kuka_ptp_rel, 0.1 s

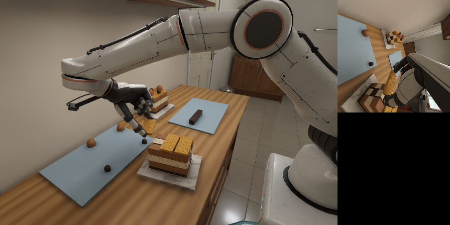R joints -23 42 68 -82 124 38, 622 87 172, -48 -24 -84, 42 -91 2, 61, tips 19 8 176, 22 118 178, 9 62 96, -14 59 85, -31 57 77. Torso joints 537. Base. Camera 261 506 509, 46 -75 -47, -85 -52 -1

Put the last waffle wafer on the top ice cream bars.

PTP_REL {A1 0.06, A2 -0.50, A3 0.89, A4 0.30, A5 2.31, A6 1.33}
GRIP(46.3)
